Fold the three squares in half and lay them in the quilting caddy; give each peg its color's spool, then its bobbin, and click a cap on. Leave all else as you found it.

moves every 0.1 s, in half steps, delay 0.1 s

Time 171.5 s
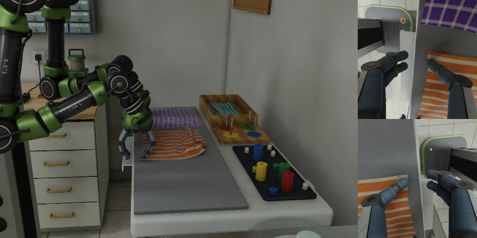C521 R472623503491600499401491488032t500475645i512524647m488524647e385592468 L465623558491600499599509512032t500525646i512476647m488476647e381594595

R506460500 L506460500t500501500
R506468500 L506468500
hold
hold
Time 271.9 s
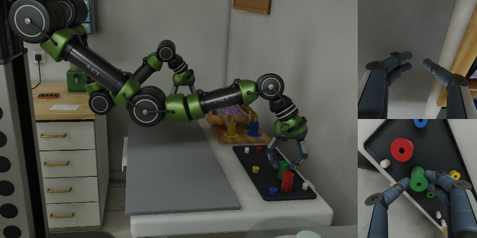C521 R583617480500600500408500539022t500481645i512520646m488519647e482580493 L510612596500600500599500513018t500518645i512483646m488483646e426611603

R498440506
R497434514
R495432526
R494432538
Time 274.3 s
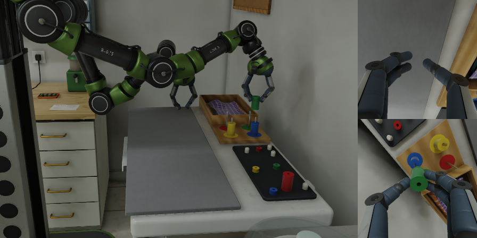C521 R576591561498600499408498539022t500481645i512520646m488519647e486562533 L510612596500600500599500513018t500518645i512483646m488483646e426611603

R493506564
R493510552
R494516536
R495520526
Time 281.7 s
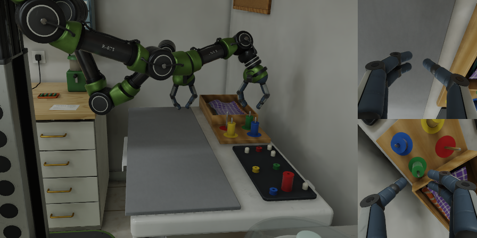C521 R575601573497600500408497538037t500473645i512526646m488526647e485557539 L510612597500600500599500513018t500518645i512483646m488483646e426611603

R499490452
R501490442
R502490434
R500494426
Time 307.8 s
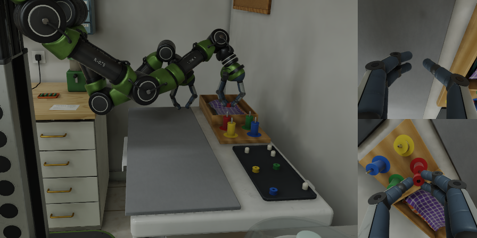C521 R553600571496600496408498539011t500485645i512515647m488512646e472578538 L510612597500600500599500513018t500518645i512483646m488483646e426610603

R498516500
R498510500
hold
hold
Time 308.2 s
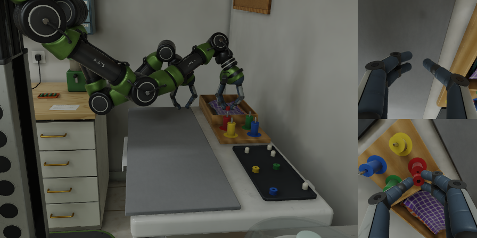C521 R553603572496600496408498539011t500485645i512515647m488512646e471579538 L510612596500600500599500513018t500518645i512483646m488483646e426610603

R498498498
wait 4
R498498498
hold
hold
R498500498
R498502498
R498504498
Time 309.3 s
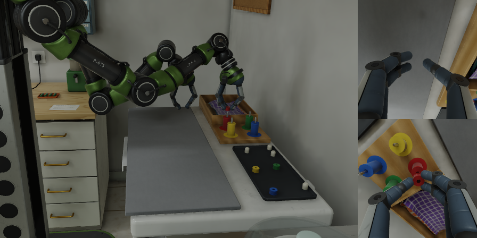C521 R553604572496600497408498539011t500485645i512515647m488512646e471580538 L510612596500600500599500513018t500518645i512483646m488483646e426611603

R498504498
R498506498500500498500
R498506498
R498508498
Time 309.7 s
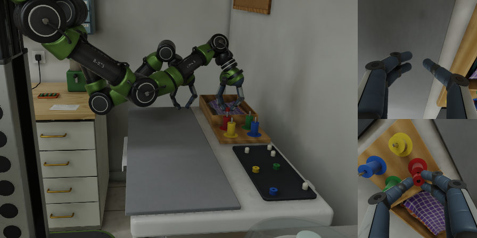C521 R553605572496600497408498539011t500485645i512515647m488512646e471580537 L510612596500600500599500513018t500518645i512483646m488483646e426610603

R498510498
R498514498
R498518498
R498520498
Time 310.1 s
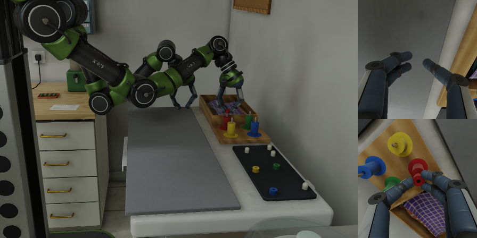C521 R553606572497600497408498539011t500486645i512515647m488512646e470581537 L510612597500600500599500513018t500518645i512483646m488483646e426610603

R498520498
R498514498
hold
Rt500507498i500491497m500495499
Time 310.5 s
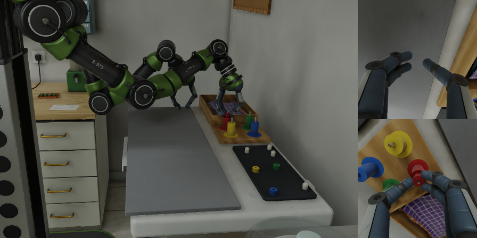C521 R553610572497600496408498539011t500486645i512515647m488513646e469582537 L510612597500600500599500513018t500518645i512483646m488483646e426610603

hold
hold
Rt500504499i500496498m500497499
Rt500500499i500501500m500500499
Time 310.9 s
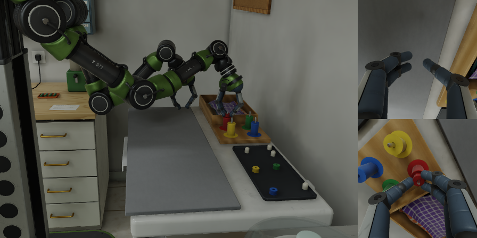C521 R553610572497600497408498539011t500485645i512514647m488513647e469582537 L510612597500600500599500513018t500518645i512483646m488483646e426610603

Rt500499500i500502500m500502500
Rt500497500i500503500m500503500
Rt500498500m500502500
Ri500501500
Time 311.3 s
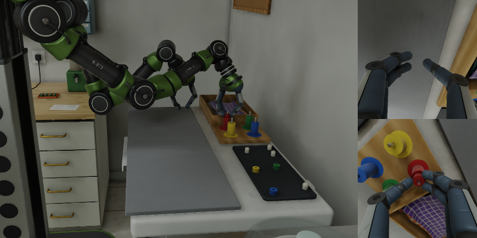C521 R553610572497600497408498539015t500484645i512517647m488515647e469582537 L510612597500600500599500513018t500518645i512483646m488483646e426611603

hold
hold
Rt500498500i500503500m500503500
hold
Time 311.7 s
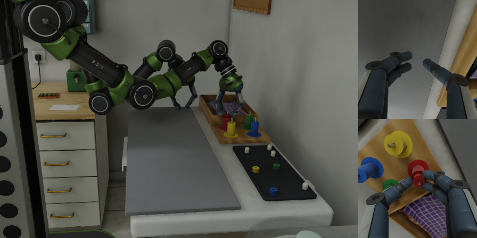C521 R553610572497600496408498539017t500482645i512518647m488516647e469582537 L510612596500600500599500513018t500518645i512483646m488483646e426611603

Rt500498500m500504500
Rt500498500i500501500
Rt500497500i500502500m500503500
Rt500497500
Rm500502500
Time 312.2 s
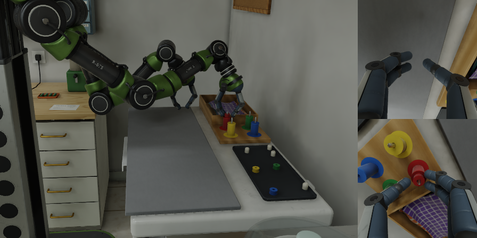C521 R553610572497600497408498539026t500478645i512521647m488521647e469582537 L510612596500600500599500513018t500518645i512483646m488483646e426611603

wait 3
R498494500
R498486500
R498476500
R498468498
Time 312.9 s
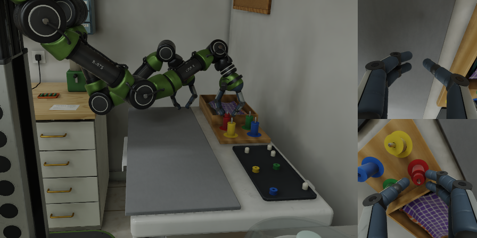C521 R553609572497600497408498539028t500477645i512522647m488522647e469582537 L510612596500600500599500513018t500518645i512483646m488483646e426611603

R498466498
R498468498
R498474498
hold
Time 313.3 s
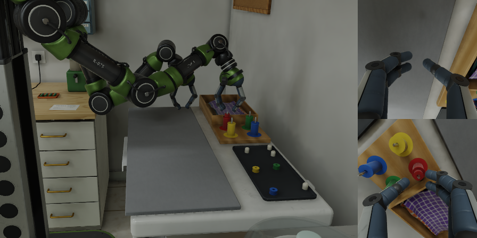C521 R553604572497600497408498539028t500477645i512522647m488522647e471580537 L510612596500600500599500513018t500518645i512483646m488483646e426611603

hold
hold
hold
R503496488
R507492474
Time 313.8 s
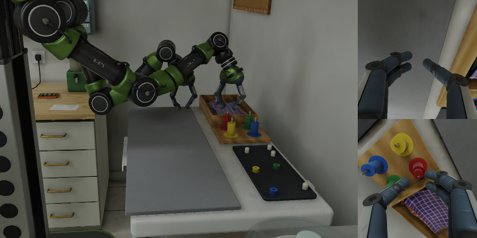C521 R553603572497600497408498539028t500477645i512522647m488522647e471580538 L510612596500600500599500513018t500518645i512483646m488483646e426611603

R514490459
R517488447
R524488435
R526490423502500498500
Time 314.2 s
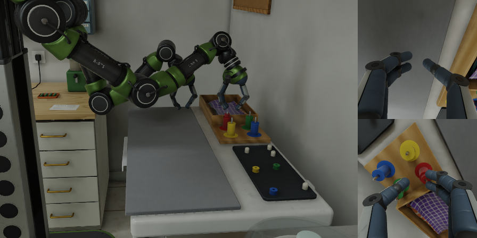C521 R556601564497600497408498539028t500477645i512522647m488522647e473580534 L510612596500600500599500513018t500518645i512483646m488483646e426611603

R531494414
R533498406
R538500396
R540500390500500498500
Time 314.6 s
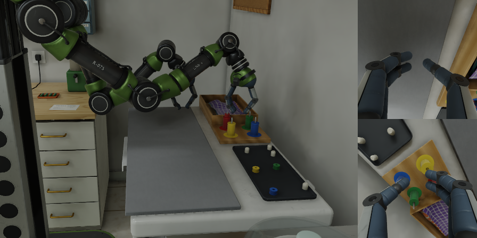C521 R561600551497600497408498539028t500477645i512522647m488522647e475581528 L510612596500600500599500513018t500518645i512483646m488483646e426611603

R542500386
R542500384502500498500
R542502384
R540502386502500498500
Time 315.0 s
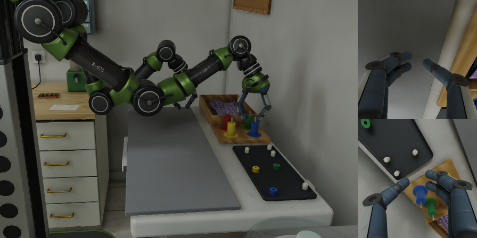C521 R569601532498600498408499539028t500477645i512522647m488522647e478581519 L510612596500600500599500513018t500518645i512483646m488483646e426611603

R538504392
R538506398
R533514406500500498500
R531526414
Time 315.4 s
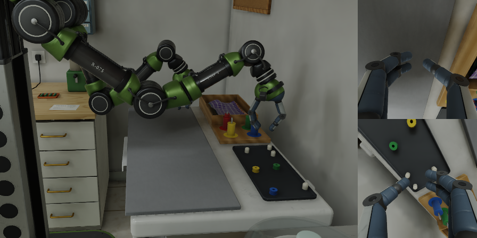C521 R576602514498600499408499539028t500477645i512522647m488522647e481580510 L510612596500600500599500513018t500518645i512483646m488483646e426611603

R526544423502500496500
R524556433
R517562447
R512560463
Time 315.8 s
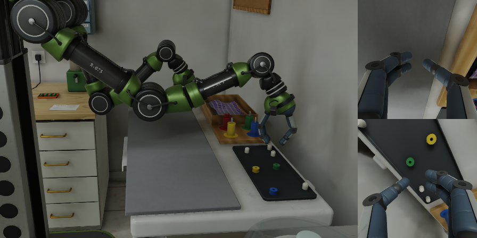C521 R581611500499600500408499539028t500477645i512522647m488522647e482580502 L510612596500600500599500513018t500518645i512483646m488483646e426611603

R507554474
R505548486
R500540492
R498534498
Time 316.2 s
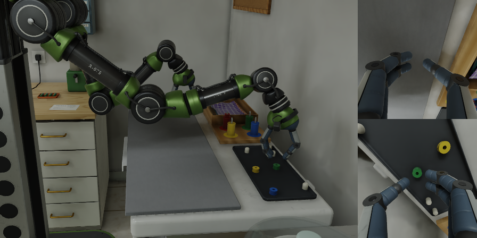C521 R583619497499600500408500539028t500477645i512522647m488522647e482581501 L510612596500600500599500513018t500518645i512483646m488483646e426611603

R498528500
R498524500
R498520500
R496514500
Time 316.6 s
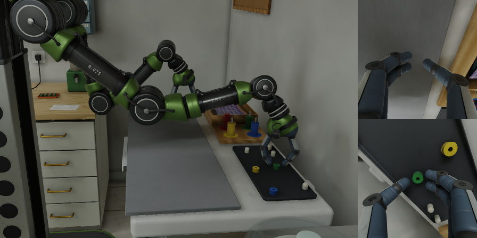C521 R583624497500600500408500539028t500477645i512522647m488522647e481582500 L510612596500600500599500513018t500518645i512483646m488483646e426611603

R496510500
R498506502
hold
R498500502
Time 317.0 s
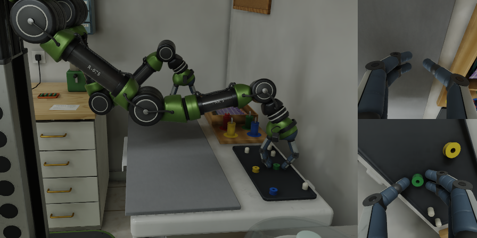C521 R583626497500600500408500539028t500477645i512522647m488522647e481582500 L510612596500600500599500513018t500518645i512483646m488483646e426611603

R498498500
Rt500503501i500495500m500496500
Rt500504500m500495500
Rt500504500i500495500m500495500
Rt500505500i500494500m500495500
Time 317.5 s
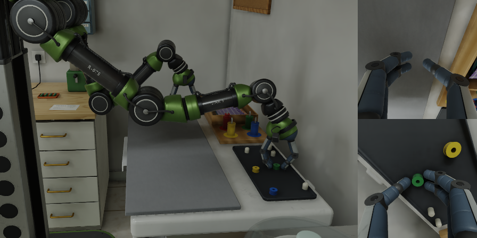C521 R583626497500600500408500539021t500480645i512518647m488518647e481582500 L510612596500600500599500513018t500518645i512483646m488483646e426611603

Rt500505500i500495500m500495500
Rt500505500i500494500m500495500
Rt500505500i500494500m500495500
Rt500502499i500498499m500499499
Rt500505498i500496498m500497498
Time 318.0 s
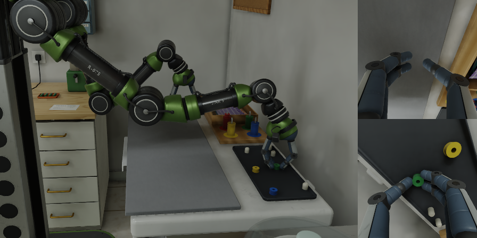C521 R583626497500600500408500539014t500483646i512514647m488514647e481582500 L510612596500600500599500513018t500518645i512483646m488483646e426611603

Rt500509496i500494497m500495497
Ri500493497m500493498
hold
Rt500508497
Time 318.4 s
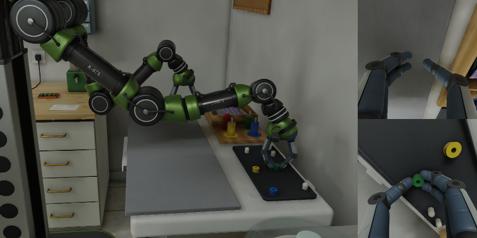C521 R583626497500600500408500539012t500485645i512513647m488514646e481582500 L510612596500600500599500513018t500518645i512483646m488483646e426611603

hold
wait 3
R498498502
hold
hold
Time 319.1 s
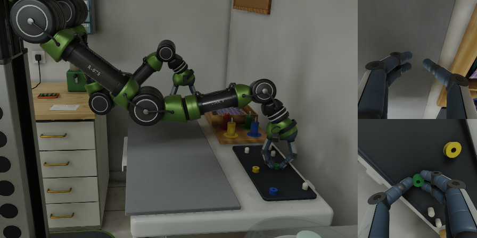C521 R583626497500600500408500539012t500485645i512513647m488513647e481582500 L510612596500600500599500513018t500518645i512483646m488483646e426611603

R498488502
R496476500
R498460500
R498450502
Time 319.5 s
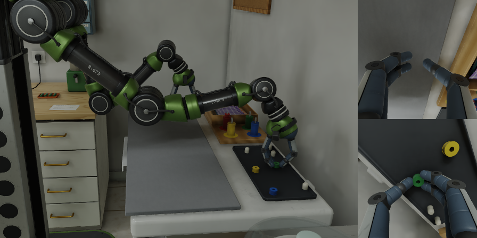C521 R583624497500600500408500539012t500485645i512513647m488513647e481582501 L510612596500600500599500513018t500518645i512483646m488483646e426611603

R498440508
R495434518
R494432532
R494432546500500502500
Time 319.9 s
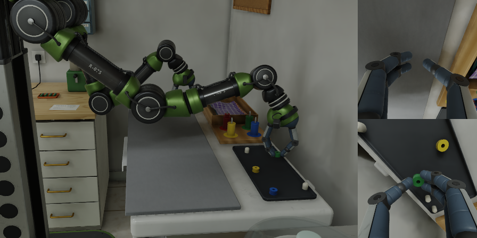C521 R582615499500600500408500539012t500485645i512513647m488513647e482580501 L510612596500600500599500513018t500518645i512483646m488483646e426611603

R493434564
R490438580
R489450590
R489460596
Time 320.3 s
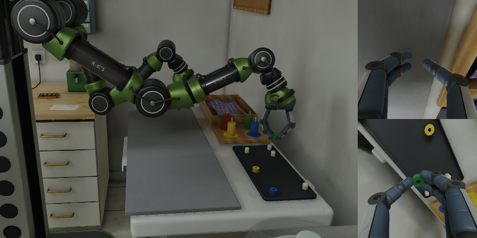C521 R581604509499600500408499539012t500485645i512513647m488513647e484577506 L510612596500600500599500513018t500518645i512483646m488483646e426611603

R489472600
R488478604502500502500
R488482606
R488484610
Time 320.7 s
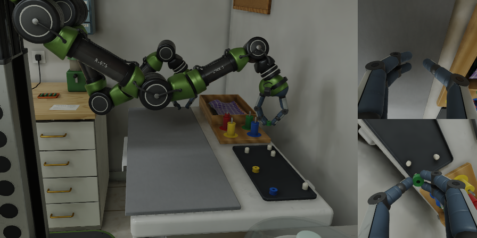C521 R580600526499600500408499539012t500485645i512513647m488513647e485574514 L510612596500600500599500513018t500518645i512483646m488483646e426611603

R486486609
R488488610
R486492605
R488492604
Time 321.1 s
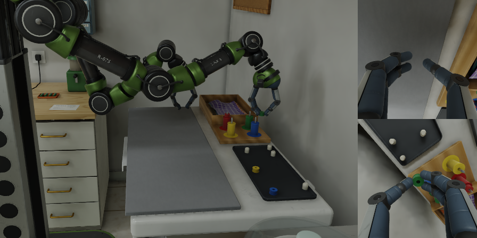C521 R578598544498600500408498539012t500485645i512513647m488513647e485570523 L510612596500600500599500513018t500518645i512483646m488483646e426611603

R489496598
R489498594
R489502586500502502500
R490504580
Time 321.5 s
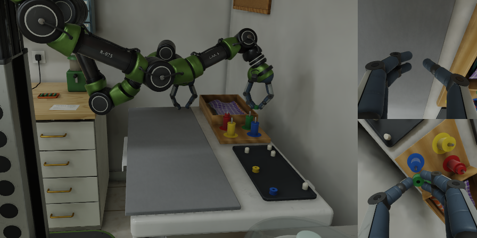C521 R576597561498600500408498539012t500485645i512513647m488513647e485565532 L510612596500600500599500513018t500518645i512483646m488483646e426611603

R490508566
R491510554
R494516538
R495522526
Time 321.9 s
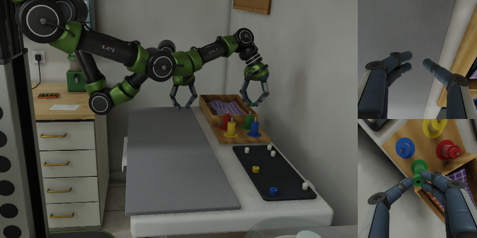C521 R575599572497600500408497540012t500485645i512513647m488513647e485558538 L510612597500600500599500513018t500518645i512483646m488483646e426611603

R495522514
R496518506
R496512500
R498508498
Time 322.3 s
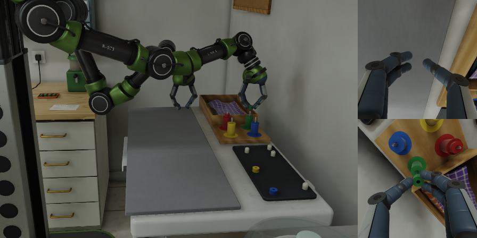C521 R575603575497600500408497540012t500485645i512513647m488513647e485557540 L510612596500600500599500513018t500518645i512483646m488483646e426611603

hold
hold
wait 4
R496498496
Rm500493497
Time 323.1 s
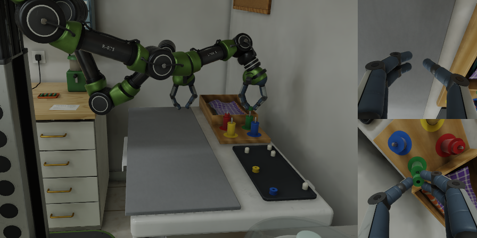C521 R575604575497600500408497540012t500485645i512513647m488513647e485557540 L510612596500600500599500513018t500518645i512483646m488483646e426611603

hold
hold
R496500498502500498500
R496502498
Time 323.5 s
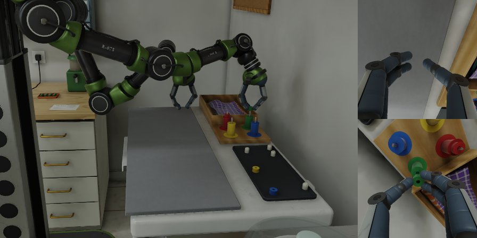C521 R575604574497600500408497540011t500485645i512513647m488513646e485558540 L510612596500600500599500513018t500518645i512483646m488483646e426611603

R496504498502500496500
R496506498
R496506498
R496506498
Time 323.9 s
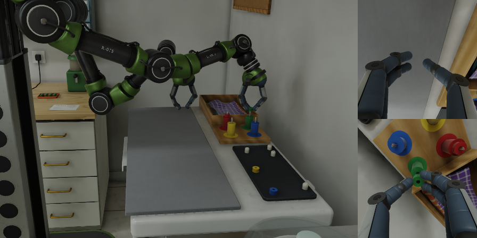C521 R575604574499600501408498540011t500485645i512513647m488513646e484560539 L510612596500600500599500513018t500518645i512483646m488483646e426611603

R496508498
R496510498
R496512498
R498516498
